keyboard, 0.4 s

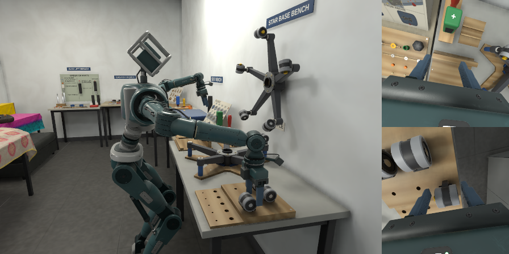R 224 428 725, 5 100 0, 19 -1 -98, 68. L 112 225 1678, 27 96 6, 20 0 -98, 64. Base. Camera 500, 0 23 97, 100 0 0

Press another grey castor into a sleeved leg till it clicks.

R> f16 s1 x44
